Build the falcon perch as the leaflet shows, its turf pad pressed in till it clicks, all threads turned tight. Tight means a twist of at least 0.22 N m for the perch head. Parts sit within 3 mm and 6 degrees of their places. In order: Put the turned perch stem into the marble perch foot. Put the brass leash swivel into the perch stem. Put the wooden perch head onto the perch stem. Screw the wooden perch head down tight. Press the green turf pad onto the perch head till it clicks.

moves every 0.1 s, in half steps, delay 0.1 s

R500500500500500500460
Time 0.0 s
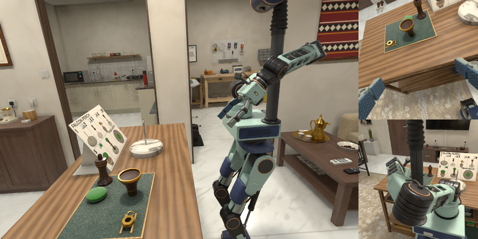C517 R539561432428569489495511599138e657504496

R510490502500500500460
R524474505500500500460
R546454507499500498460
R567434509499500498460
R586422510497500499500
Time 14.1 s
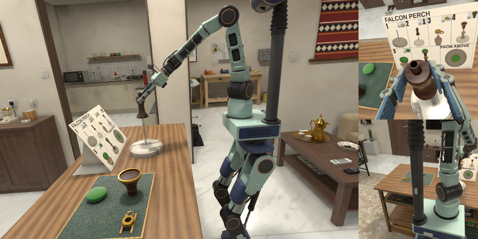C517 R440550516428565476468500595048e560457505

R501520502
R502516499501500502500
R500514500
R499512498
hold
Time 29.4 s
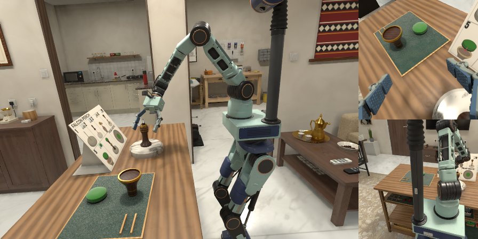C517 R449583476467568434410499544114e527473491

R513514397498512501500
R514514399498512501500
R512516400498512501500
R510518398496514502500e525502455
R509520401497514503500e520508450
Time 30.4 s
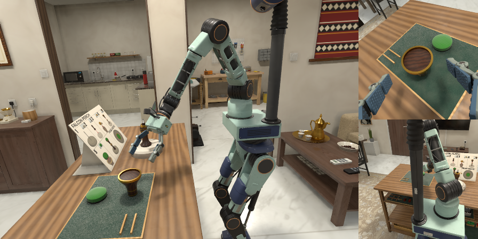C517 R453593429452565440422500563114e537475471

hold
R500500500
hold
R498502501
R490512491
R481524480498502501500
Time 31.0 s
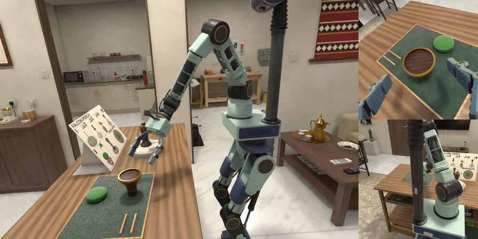C517 R453593427451564441422500563114e537476469

R472534470
R472534468
R472532470
R476530473
R479526476
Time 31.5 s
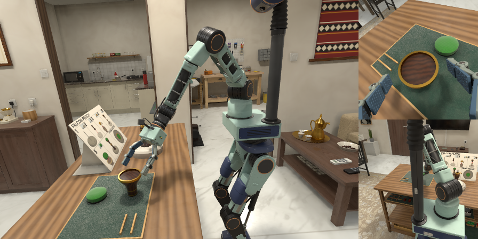C517 R446602419451564440423500563114e530487461

R483522479
R491512489
hold
hold
hold
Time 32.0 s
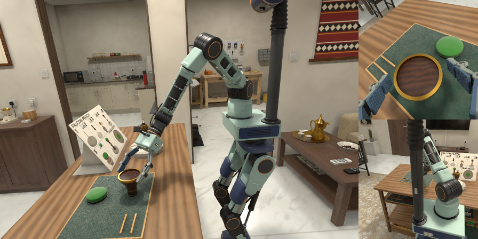C517 R443606415451564440423500564114e529490459

hold
R500500500500500500460
R500500500500500500460
R500500500500500500460
R500500500500500500466
hold
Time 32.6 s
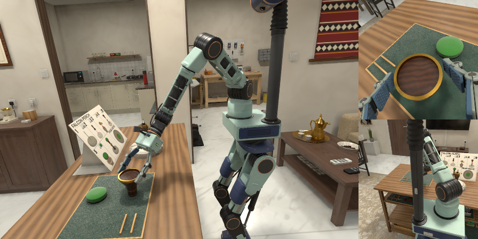C517 R443606415451563440423500564094e529490459

hold
hold
hold
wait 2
R499478503
R499454509
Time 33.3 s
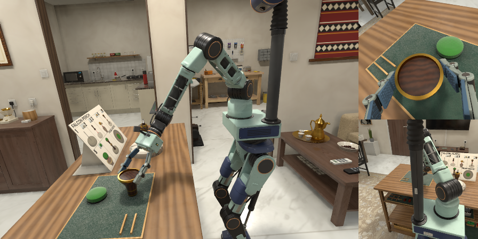C517 R443606415451563440423500564089e529490459

R500432532500508500500
R499426559500516500500
R500430578500518500500
R499436591500518500500
R498444598500518500500
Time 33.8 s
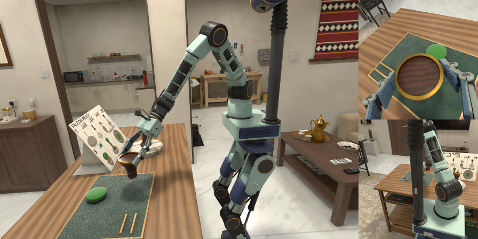C517 R443590427445564446429500571089e536477469

R498446600500516500500
R497448601500516500500
R498448598500516500500
R498450598500516500500
R498452600500514500500
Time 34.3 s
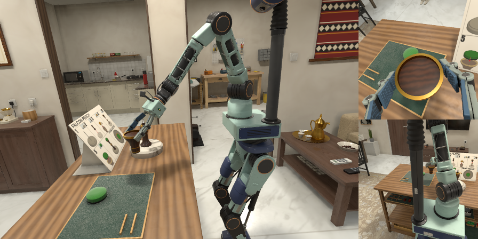C517 R442575454438564455441500581089e545465485

R498454600500514500500
R497452603500516500500
R499452602502516499500
R499456602502516499500
R498460605500516500500
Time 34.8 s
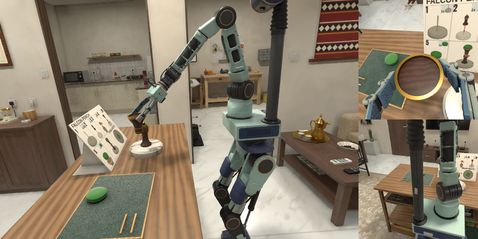C517 R441562482432564464453500588089e554458500

R497464603500514500500
R497472601501514502500
R499480596501514502500
R499488576500512500500
R499492550
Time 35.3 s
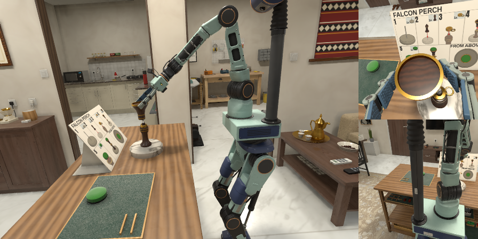C517 R441554510427564474465499594089e559457508

R498496522502504499500
hold
hold
hold
R498510501
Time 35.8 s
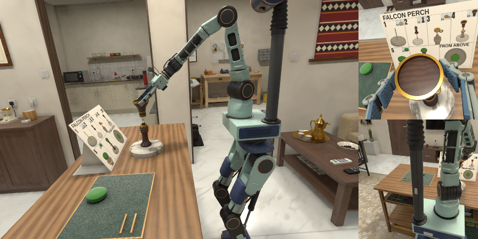C517 R440553516427564477469499595089e559457509

R497520503e476506484
R496522502e476506484
R497516499
R501514502
R503514501
